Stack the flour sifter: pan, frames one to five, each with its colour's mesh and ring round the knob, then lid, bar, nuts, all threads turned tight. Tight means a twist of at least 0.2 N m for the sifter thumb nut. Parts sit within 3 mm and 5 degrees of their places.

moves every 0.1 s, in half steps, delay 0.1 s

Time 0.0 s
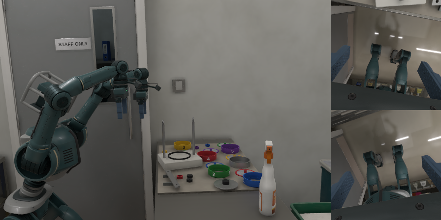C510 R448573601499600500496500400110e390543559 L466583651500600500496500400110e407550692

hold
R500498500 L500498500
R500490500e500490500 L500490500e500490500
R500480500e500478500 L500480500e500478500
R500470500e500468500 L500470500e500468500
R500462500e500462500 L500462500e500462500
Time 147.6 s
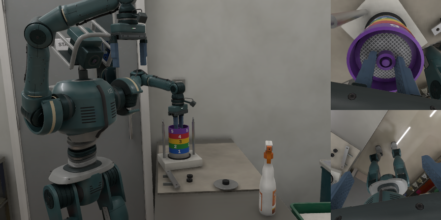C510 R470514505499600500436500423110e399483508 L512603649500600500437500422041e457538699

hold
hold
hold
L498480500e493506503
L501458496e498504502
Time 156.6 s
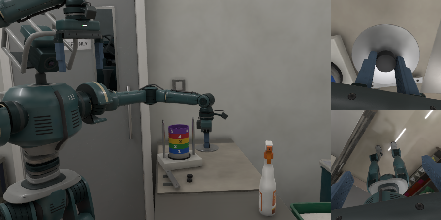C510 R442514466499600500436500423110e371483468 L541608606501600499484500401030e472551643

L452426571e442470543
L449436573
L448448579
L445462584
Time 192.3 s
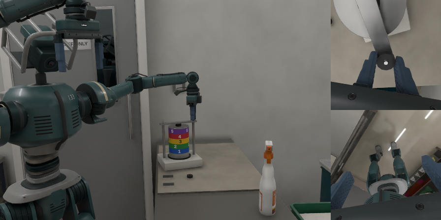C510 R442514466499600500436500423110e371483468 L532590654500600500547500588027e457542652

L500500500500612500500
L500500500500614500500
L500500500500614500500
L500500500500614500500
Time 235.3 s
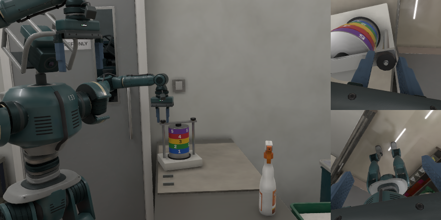C510 R442514466499600500436500423110e371484468 L492591644501600500400501496036e419539660

L500500500500388500500
L500500500500386500500
L500500500500388500500
L500500500500388500500e501484496
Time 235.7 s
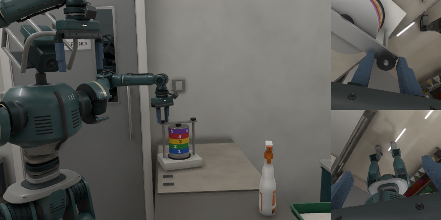C510 R442514466499600500436500423110e371483468 L492591644501600500436501423036e419535659

L500500500498388500500
L500500500498388500500
L500500500500388500500
L500500500500388500500
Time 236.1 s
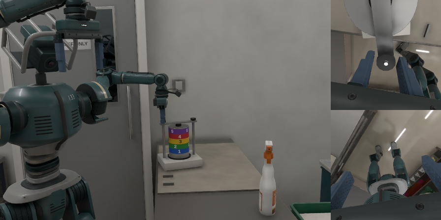C510 R442514466499600500436500423110e371483468 L492591644501600500514500401036e418531658

L500500500500388500500e501480494
L500500500500388500500
L500500500500388500500
L500500500500388500500
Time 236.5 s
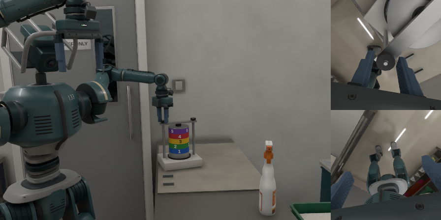C510 R442514466499600500436500423110e371483468 L492591644500600500583500444036e419525656

L500498500500386500500
L500498500500388500500e503474488
L500500500500388500500
L500500500500388498500
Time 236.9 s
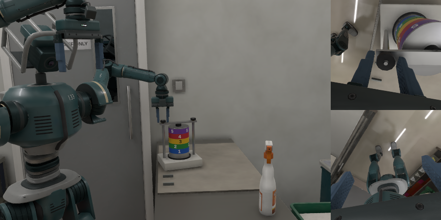C510 R442514466499600500436500423110e371483468 L492591644500600500594500535036e420519653

L500500500500388498500
L500500500500394500500
L500500500500434500500
hold
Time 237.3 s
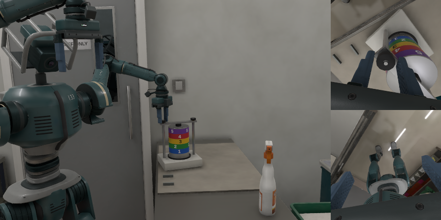C510 R442514466499600500436500423110e371483468 L492591644500600500552500585036e421512650

hold
L500500500500500500487
hold
hold
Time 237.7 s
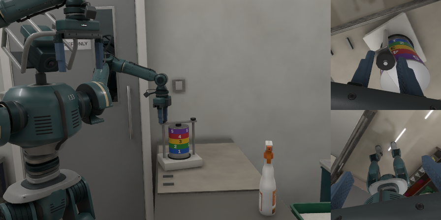C510 R442514466499600500436500423110e371483468 L492591644500600500548500588028e421512650

hold
L500500500500508500500
L500500500500548500495e493522513
L500500500500590500500
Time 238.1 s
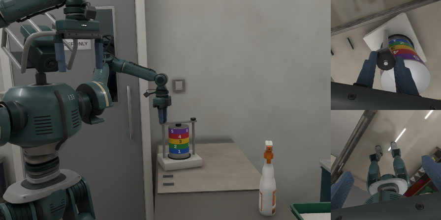C510 R442514466499600500436500423110e371483468 L492591644500600500560500580027e420514651

L500500500500610500500
L500500500500612500500
L500500500500610500500
L500500500500612500500
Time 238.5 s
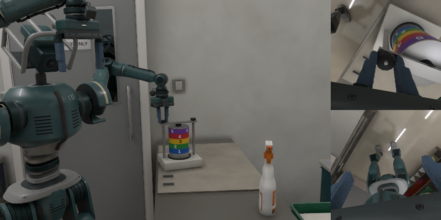C510 R442514466499600500436500423110e371483468 L492591644501600500598499521027e419521654

L500500500500612500500
L500500500500612500500e497536514
L500500500500612500500
L500500500500612500500
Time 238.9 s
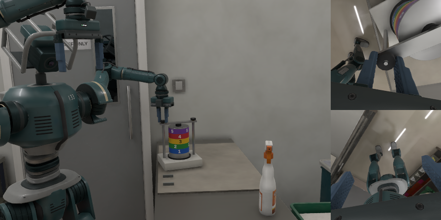C510 R442514466499600500436500423110e371483468 L492591644501600500574499433027e418528657

L500500500500612500500
L500500500500612500500
L500500500500612500500
L500500500500612500500
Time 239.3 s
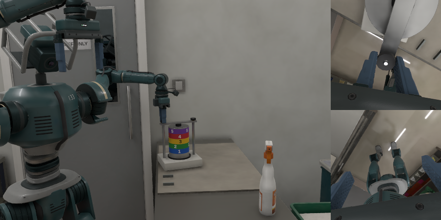C510 R442514466499600500436500423110e371483468 L492591644501600500500500400027e418532658

L500500500500614500500e503526507
L500500500500612500500
L500500500500614500500
L500500500500612500500
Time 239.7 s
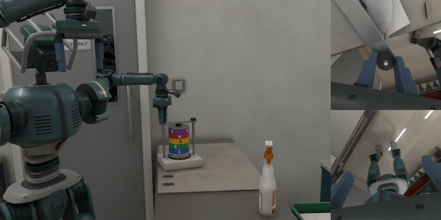C510 R442514466499600500436500423110e371483468 L492591644500600500433500425027e419537660

L500500500500614500500
L500500500500612500500e501522504
L500500500500612500500
L500500500500612500500
